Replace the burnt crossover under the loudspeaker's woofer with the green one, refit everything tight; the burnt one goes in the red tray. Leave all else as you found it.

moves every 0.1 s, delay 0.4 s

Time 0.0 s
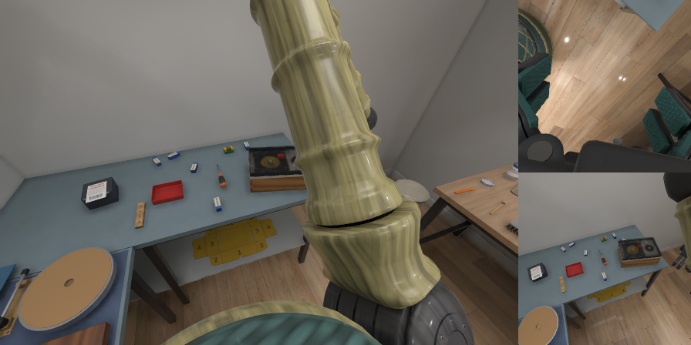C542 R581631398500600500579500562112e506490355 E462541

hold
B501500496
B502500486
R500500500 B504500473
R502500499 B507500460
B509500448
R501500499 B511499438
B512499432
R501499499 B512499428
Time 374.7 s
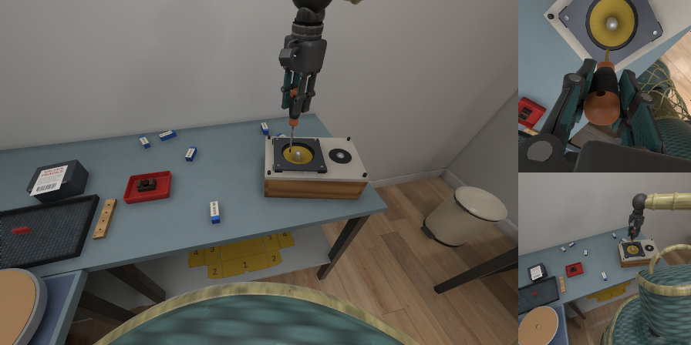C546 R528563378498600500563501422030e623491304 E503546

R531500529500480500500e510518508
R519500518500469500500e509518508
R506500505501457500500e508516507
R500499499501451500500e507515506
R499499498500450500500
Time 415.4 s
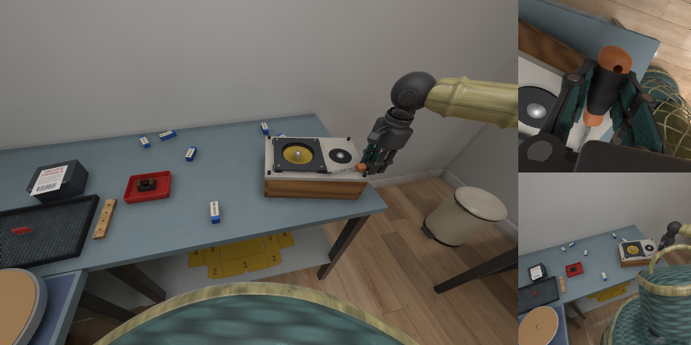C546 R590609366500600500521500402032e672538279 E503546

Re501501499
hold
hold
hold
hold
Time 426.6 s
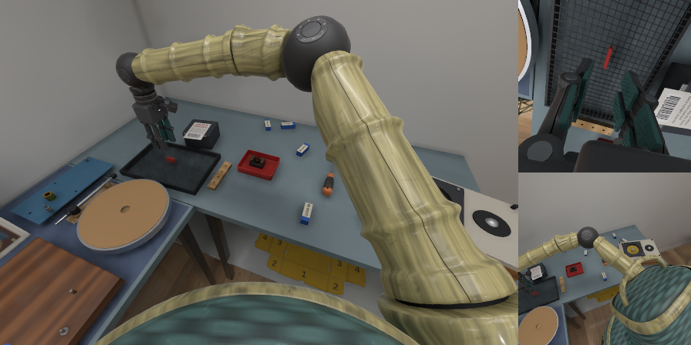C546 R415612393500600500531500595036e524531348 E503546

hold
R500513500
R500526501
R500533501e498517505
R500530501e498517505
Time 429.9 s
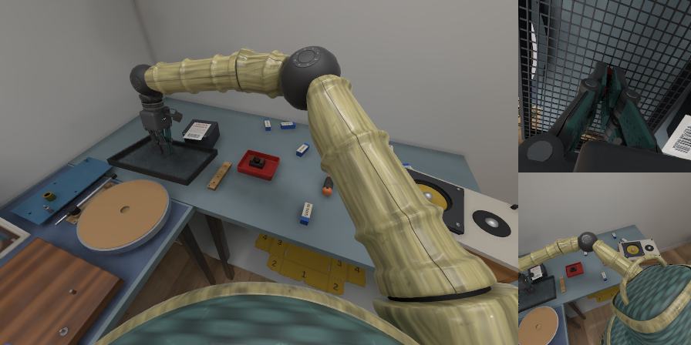C546 R415615391495599484530517594005e526538351 E503546

R501467501508500497500e500476490
R507470500508500498500
R515476499506499498500
R530486499503498499500
R542494498501497500500e542487502
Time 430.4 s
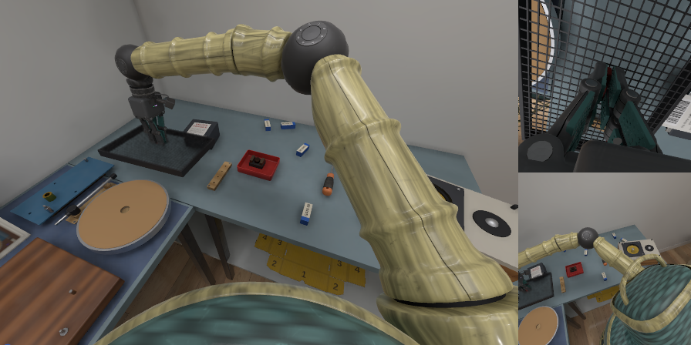C546 R415602391497599490531510595005e526529348 E503546

R549498497500497500500e550492504
R550499496499497500500e550492502
R551499495499497499500e550491499
R552499495499497499500e549493497
R552499496500497500500e549495496
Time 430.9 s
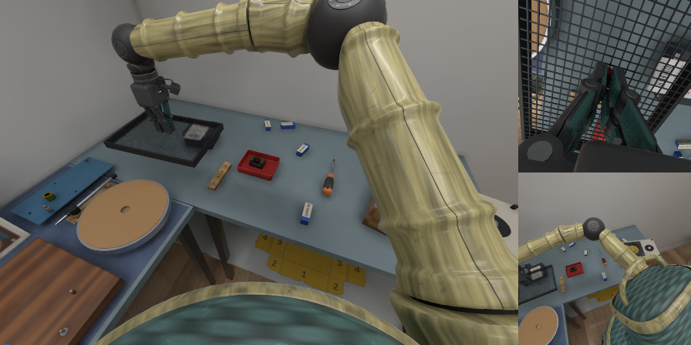C546 R429591390500600500528500596005e543517346 E503546

R552500497500497500500e549497494
R551500496499497500500e547498493
R551500496499497499500e547498491
R551499496499497499500e546499490
R551499496499497499500e546501488
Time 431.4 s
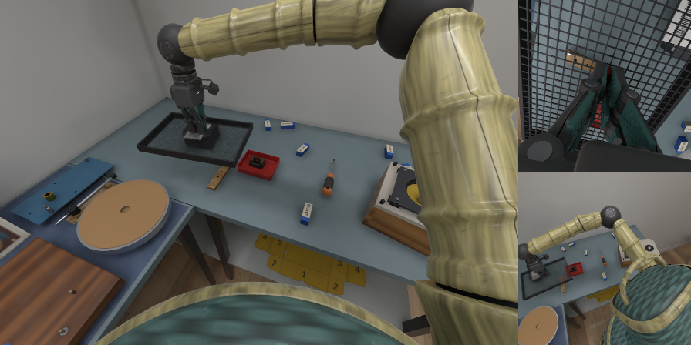C546 R454591388500600500523500597005e565513345 E503546

R551499496500497500500e546502486
R551500496500497500500e545502484
R550499496499497500500e544503483
R550499496499497499500e543505482
R550500497500497499500e542505481
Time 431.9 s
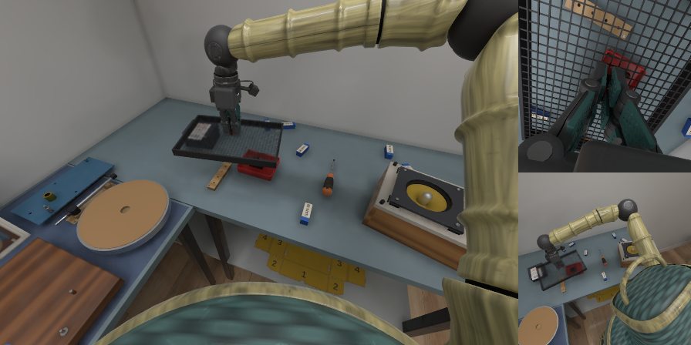C546 R482591386500600500517500599005e591513340 E503546

R551500497500497499500e541506479
R551499496500497500500e541507477
R550499496500497500500e540508476
R550499496499497500500e538509476
R549500496499497499500e536510475
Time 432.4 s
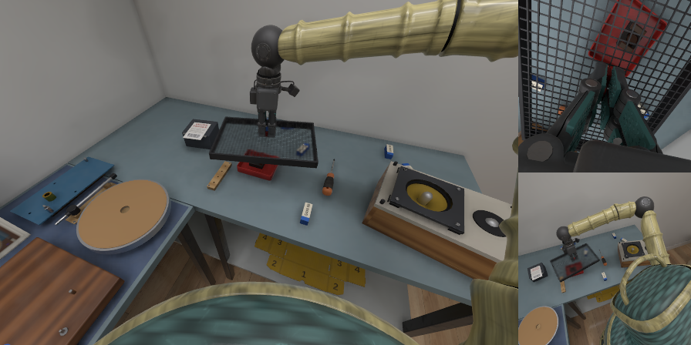C546 R512592384500600500510500599005e620516328 E503546

R542499497500497499500e530509478
R532499497e523507482
R517499498
R505499500
hold
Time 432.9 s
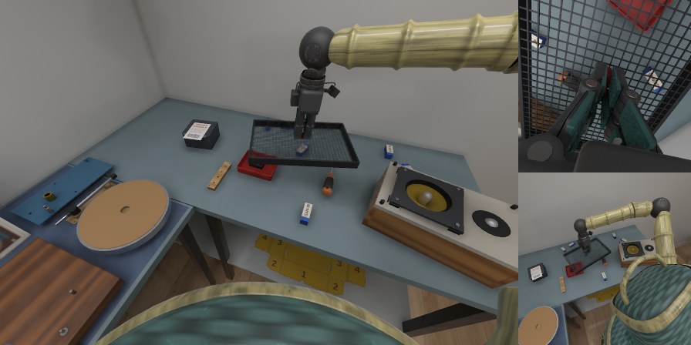C546 R539592382500600500504500600005e640521315 E503546

hold
hold
hold
B500500497
B500500488
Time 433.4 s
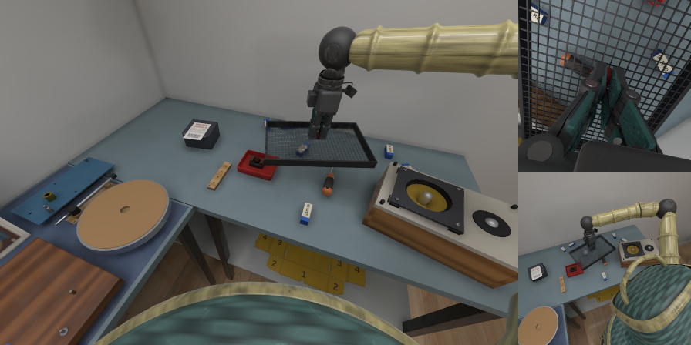C546 R546592382500600500503500600005e643522312 E503546

B500500474
R502499499 B500500461
B500500449
R501499499 B500500439
R500499499 B500500432
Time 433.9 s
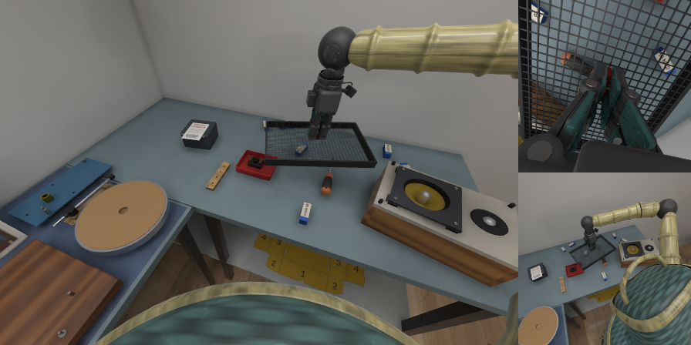C546 R546592382501600500503500600005e643522312 E503546

B500500427
R500499499 B500500425
B500500427
B500500431
B500500437
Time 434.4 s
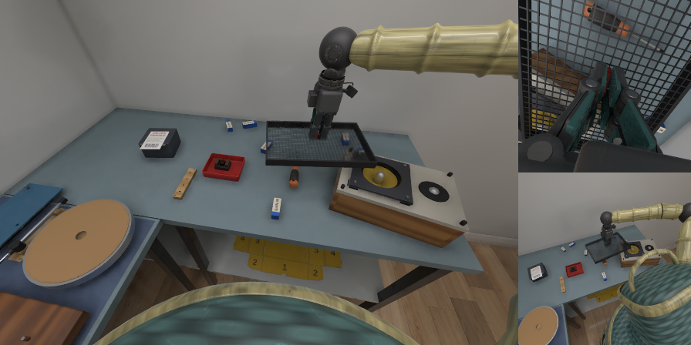C546 R547592382500600500504500600005e646522308 E503546

B500500446
B500500457
R498499501 B500500470
B500500484
R497500501
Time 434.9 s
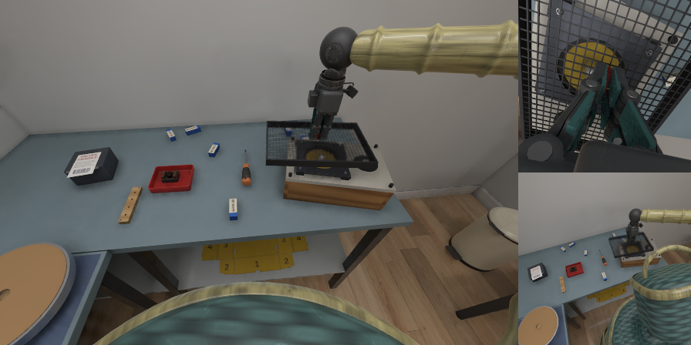C546 R547592382500600500504500600005e645522309 E503546

R497500500
hold
hold
hold
hold
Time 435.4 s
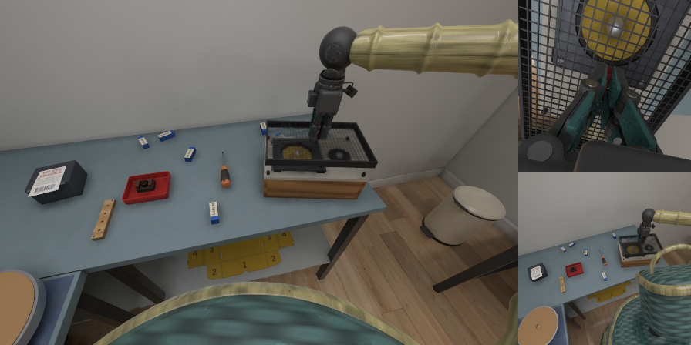C546 R546592382500600500503500600005e643522312 E503546

R499505500
R499511499
R499512499
R499509500
hold
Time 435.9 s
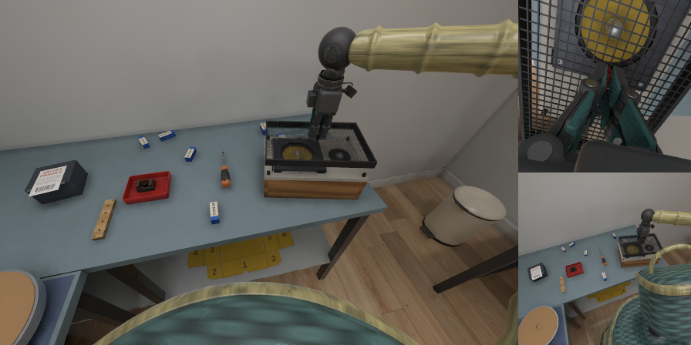C546 R546592382500600500504500600005e643522312 E503546

hold
hold
R500502499
R501505499
R500508499500499500500
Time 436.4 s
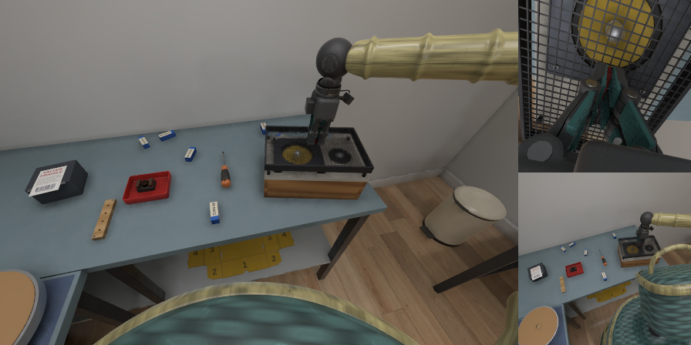C546 R546597382500600500503500600005e643523313 E503546

R500510499
R500511499e503508502
R500510500
R500506500
hold
hold
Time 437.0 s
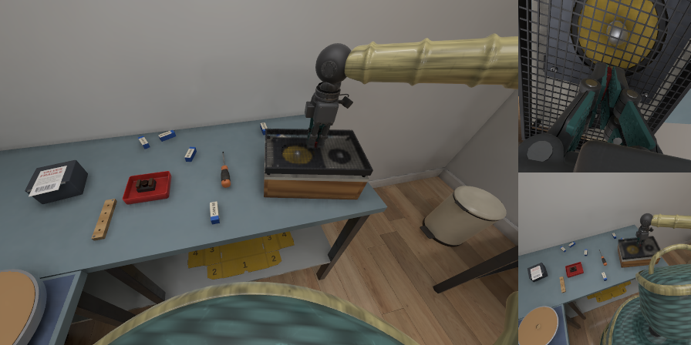C546 R546601381500600500503500600005e644525314 E503546

R499504500
R499507500
R499510500
R500512500
R500515500
R500517500
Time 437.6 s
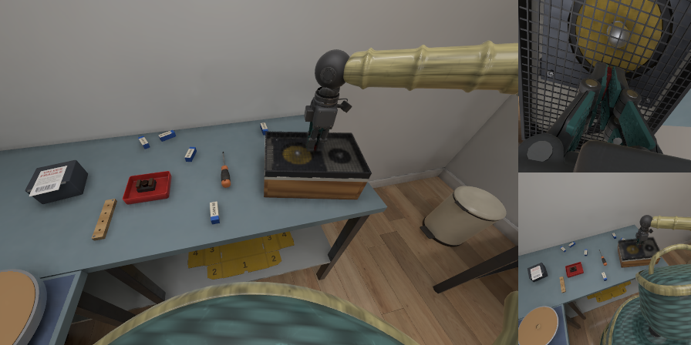C546 R546603381500600500503500600005e644526314 E503546

hold
hold
R500514500
R500510500
R500507500
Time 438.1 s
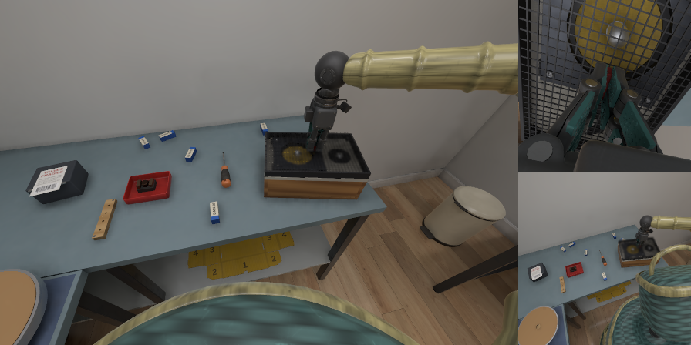C546 R546603382500600501503499600005e644526315 E503546

R500503500
R499500500
R499497500
R499496500
hold
hold
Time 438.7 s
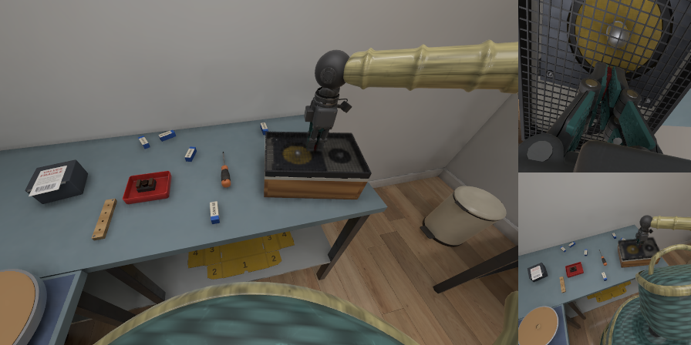C546 R546603381500600500503500600005e644525314 E503546

R499496500500500500524
hold
hold
hold
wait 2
R500491500e503501498
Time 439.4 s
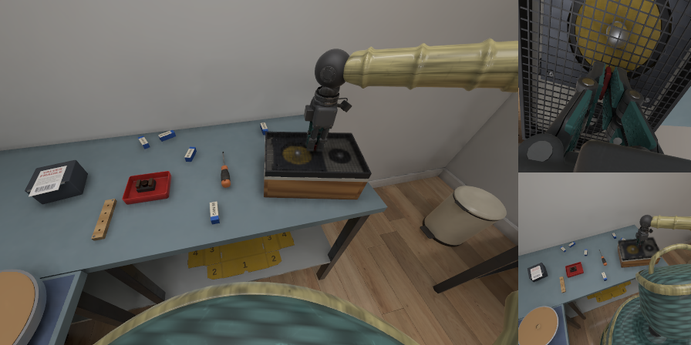C546 R546602381500600500503500600020e643525314 E503546

R499475500e501494495
R499463500e499487493
R498459500500500500500e498485493
R499468501
R500486501
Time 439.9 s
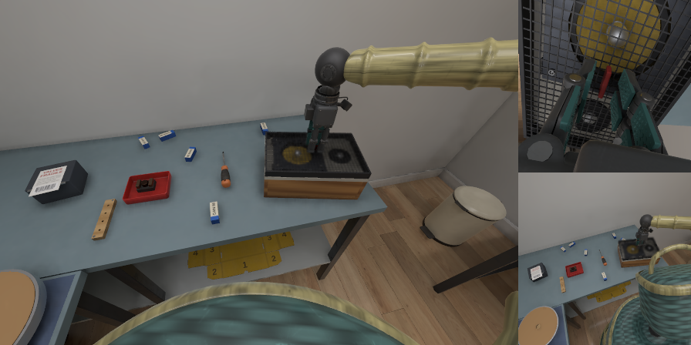C546 R546600381500600500503500600030e644525314 E503546

R500498500
hold
hold
hold
hold
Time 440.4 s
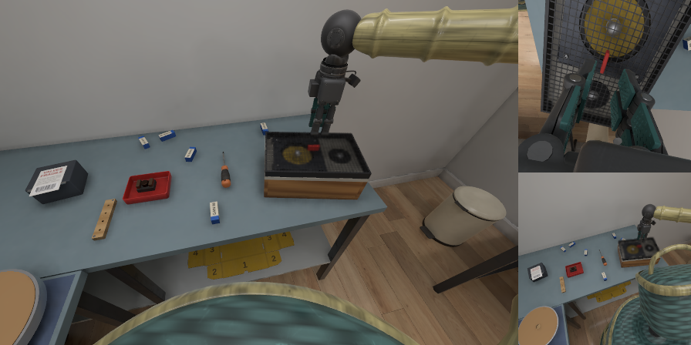C546 R546584382500600500503500600030e643519311 E503546

hold
hold
hold
hold
hold
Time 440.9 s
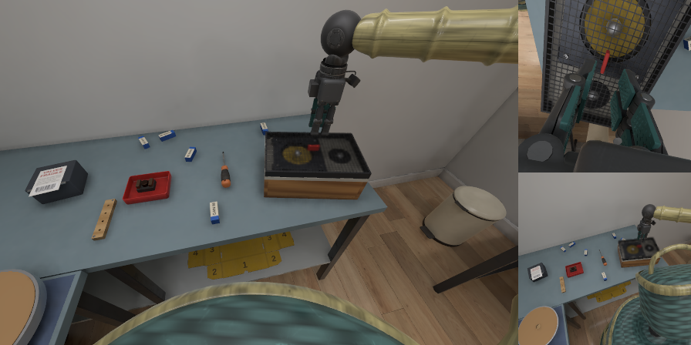C546 R546584382500600500503500600030e643519311 E503546

hold
hold
hold
hold
hold
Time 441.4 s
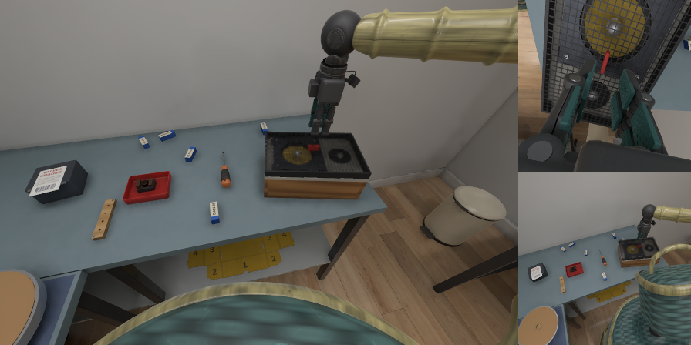C546 R546584382500600500503500600030e643519311 E503546

done
